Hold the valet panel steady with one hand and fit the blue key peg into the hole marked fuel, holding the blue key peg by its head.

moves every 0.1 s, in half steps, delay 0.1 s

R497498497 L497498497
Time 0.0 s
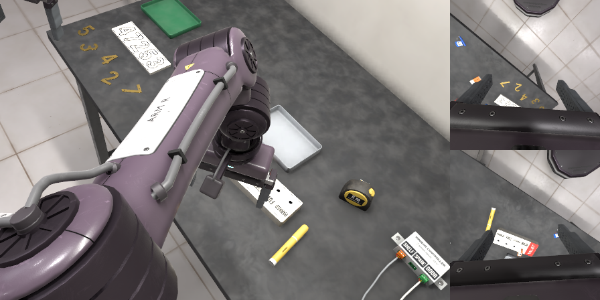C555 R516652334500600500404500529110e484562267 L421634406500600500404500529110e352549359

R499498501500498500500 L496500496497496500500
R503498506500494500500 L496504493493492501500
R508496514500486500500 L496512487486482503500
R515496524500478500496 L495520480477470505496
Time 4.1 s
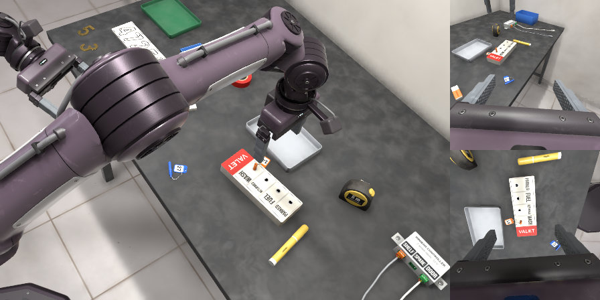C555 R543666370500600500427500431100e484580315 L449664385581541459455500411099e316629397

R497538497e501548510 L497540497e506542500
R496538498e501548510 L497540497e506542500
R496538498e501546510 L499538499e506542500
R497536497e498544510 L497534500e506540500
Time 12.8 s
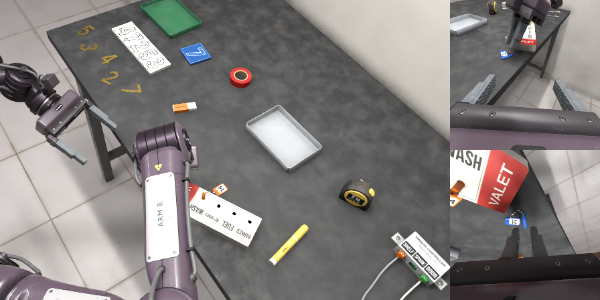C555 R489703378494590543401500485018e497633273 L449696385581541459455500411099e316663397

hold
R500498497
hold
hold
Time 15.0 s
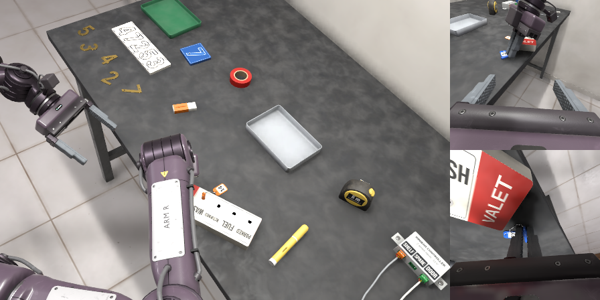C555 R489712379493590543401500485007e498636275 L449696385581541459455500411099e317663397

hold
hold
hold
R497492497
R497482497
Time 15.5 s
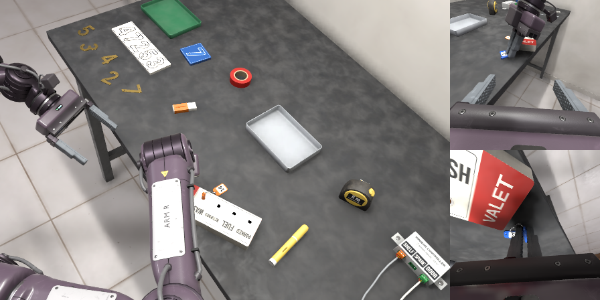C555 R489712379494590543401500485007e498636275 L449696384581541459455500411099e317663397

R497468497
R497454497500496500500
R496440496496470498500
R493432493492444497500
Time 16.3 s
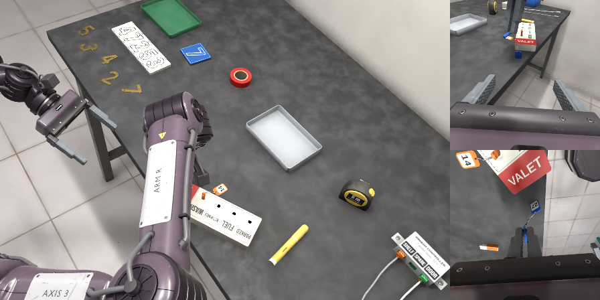C555 R488689377477594525427501431007e488612284 L449696385581541459455500411099e316663397

R514450465489418483500e438426557
R521460458492420480500e457456544
R525472454495420477500e470472529
R529482453498418477500e479480512
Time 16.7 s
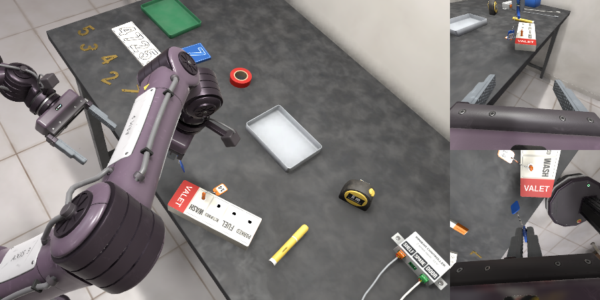C555 R491680370479598506474501403007e479602291 L449696385581541459455500411099e316663397

R532488453501418475500e482484490
R532492453505420473500e492494466
R531492454509422475500e498502443
R531492457513420476500
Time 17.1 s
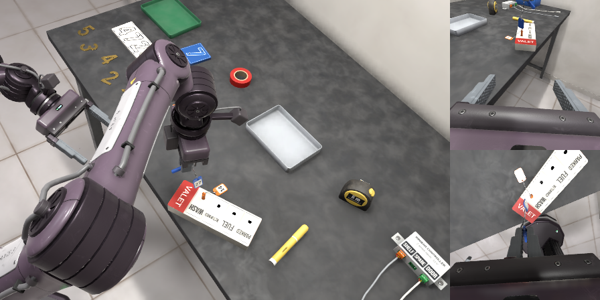C555 R498677360497600500535501406007e476599287 L449697385581541459455500411099e317663397

R529494461519420476500e510526413
R528494462522422479500e519546401 L499498499
R529494464526422484500 L504500496
R529494467529422486500 L510502493
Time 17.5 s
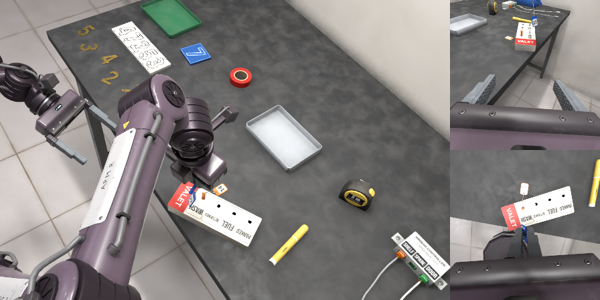C555 R506676352511598516582500443007e477604267 L449696384581541459455500411099e317663397

R530496471530424491500 L519504488
R533498474531424495500 L529506484
R537502478534424501500 L543508478
R541506483537424506500 L554510473
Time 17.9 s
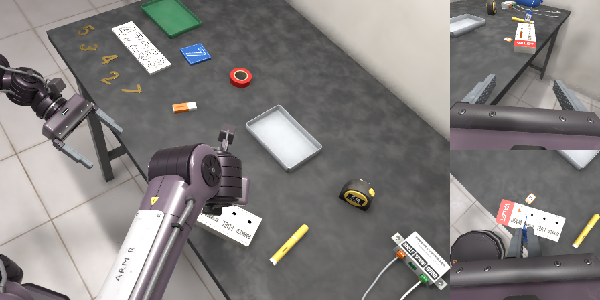C555 R513676345500591542600501499007e476617248 L454697382581541459455500411099e321663397

R546510487538426511500e529506530 L560512467
R547514488536428515500e542492567 L559512469
R544516488532436519500e553494593 L553510471
R540516490526444522500e559508602 L546508476
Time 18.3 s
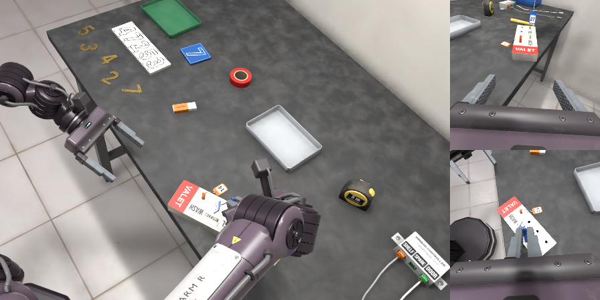C555 R525679342459572556581501559007e485618259 L469701375581541458454500411099e337666395

R536518488524452522500e559532593 L542506477
R526528489521460522500e554560573 L537506478
R517534492518466522500e553584555 L534506478
R509540497512474519500e544590541 L533506480
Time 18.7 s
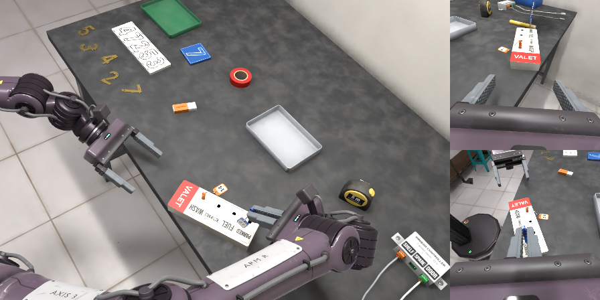C555 R532683340433556548558500582007e494624273 L477702371581541459455500411099e344666393

R495542513508484514500e532576533 L533504482
R482538528504492510500 L530504482
R475528532 L524502485
R475518529501500501500 L517502489
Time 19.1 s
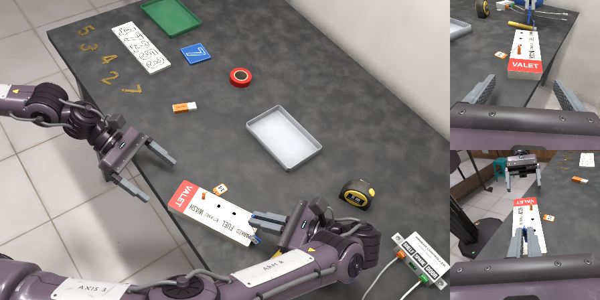C555 R533693343420544540545500589007e500639280 L486704367581541459455500411099e352667389

R480510525 L509500492
R484508518 L504500496
R486504511
R490500504
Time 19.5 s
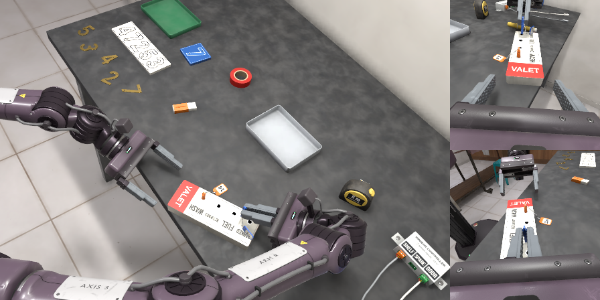C555 R530697349419544540545500589007e501641281 L489705365581541459455500411099e355667388

R493498498
hold
hold
hold
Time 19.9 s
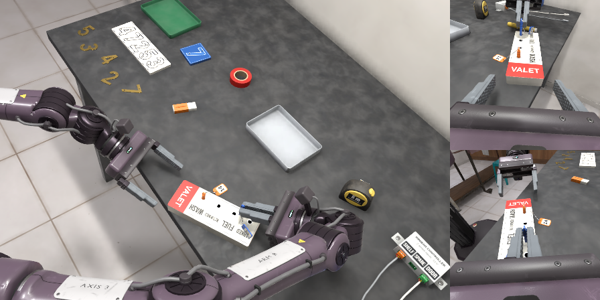C555 R529697350420543540545500589007e501641282 L489705365581541459455500411099e355667388

hold
R492496497
R490494496
R492494497
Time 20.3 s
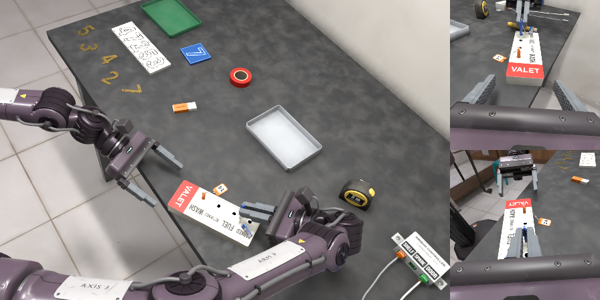C555 R529697350420543540545500589007e501641281 L489705365581541459455500411099e355667388

hold
hold
hold
hold
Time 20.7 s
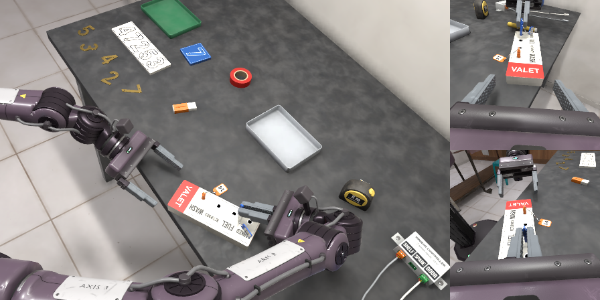C555 R529697350420544540545500589007e501641281 L489705365581541459455500411099e355667388

hold
hold
hold
hold
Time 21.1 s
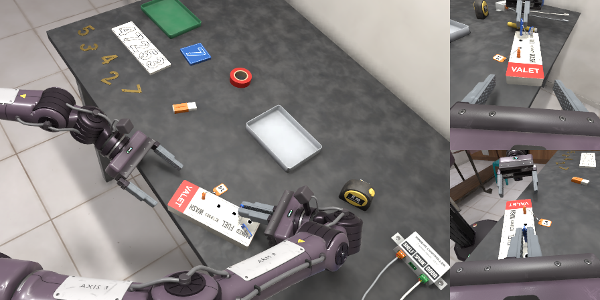C555 R529697350420544540545500589007e501641281 L489705365581541459455500411099e355667388

hold
hold
L500500497
L506502494
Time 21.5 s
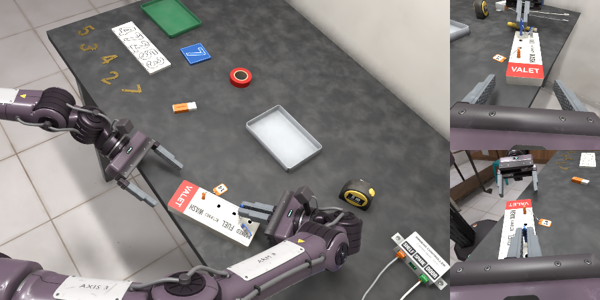C555 R529697350420544540545500589007e501641281 L489705365581541459455500411099e355667388

L514506489
L522510485
L523510484
L523508486
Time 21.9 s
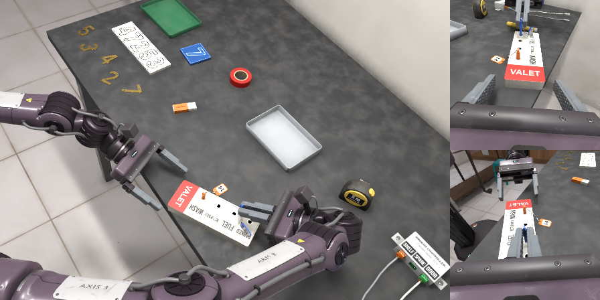C555 R529697350420544540545500589007e501641281 L492706363581541459455500411099e359668385

L517506489
L512504489500498500465
L507502493
L504500496
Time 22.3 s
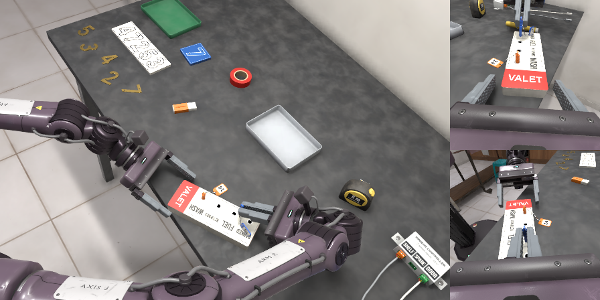C555 R529697350420544540545500589007e501641281 L497709360582541459455500411099e364669382

hold
hold
hold
L496498498
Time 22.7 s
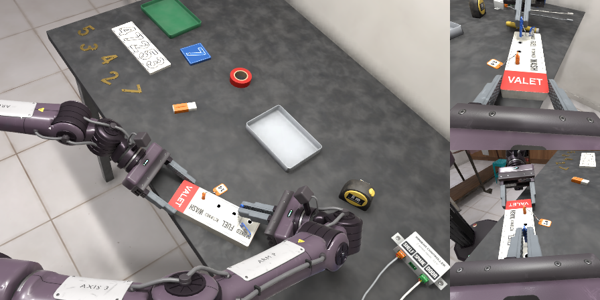C555 R529697350420544540545500589007e501641281 L498709360582541459455500410075e365669381

hold
L496500498
hold
hold
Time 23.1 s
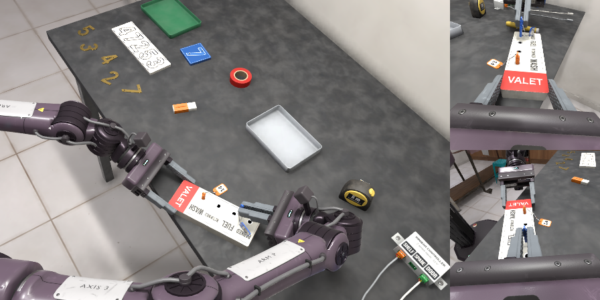C555 R529697350420544540545500589007e501641281 L498709360582541459455500410075e364669382

hold
hold
hold
hold
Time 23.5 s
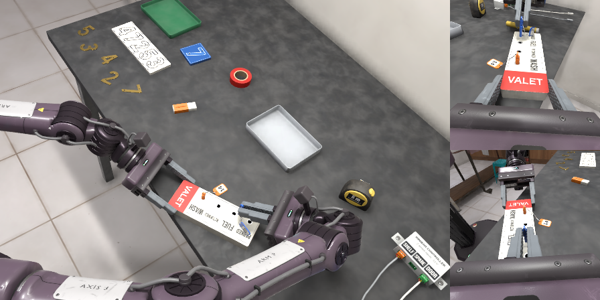C555 R529697350420544540545500589007e501641281 L498709360582541459455500410075e364669382

hold
hold
hold
hold
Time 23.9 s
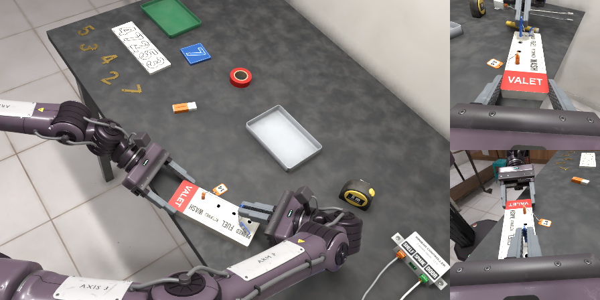C555 R529697350420544540545500589007e501641281 L498709360582541459455500410075e365669382

hold
hold
hold
hold
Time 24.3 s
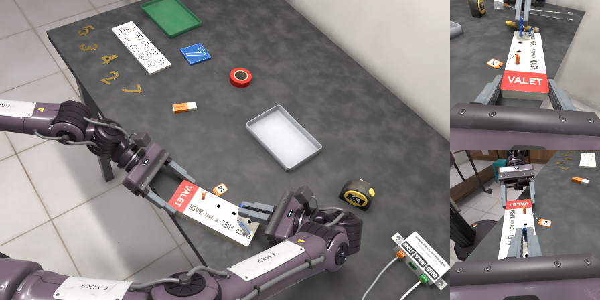C555 R529697350420544540545500589007e501641281 L498709360582541459455500410075e365669382

hold
hold
hold
hold
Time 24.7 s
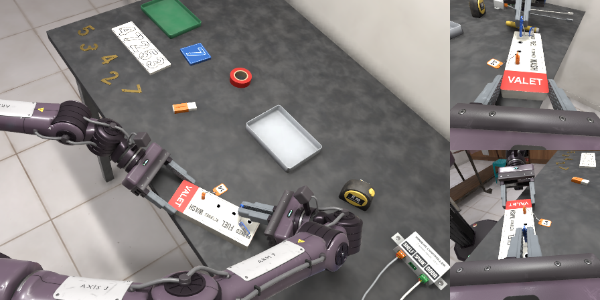C555 R529697350420544540545500589007e501641281 L498709360582541459455500410075e365669382

hold
hold
hold
hold
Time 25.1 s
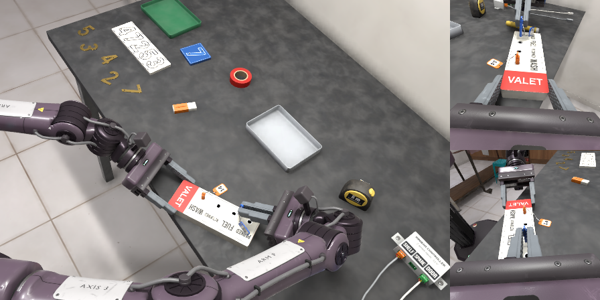C555 R529697350420544540545500589007e501641281 L498709360582541459455500410075e365669382

hold
hold
hold
hold
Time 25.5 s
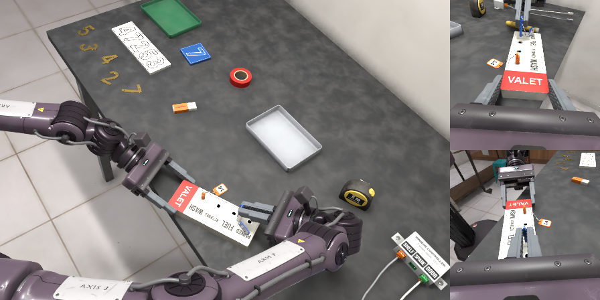C555 R529697350420544540545500589007e501641281 L498709360582541459455500410075e365669382

hold
hold
hold
hold
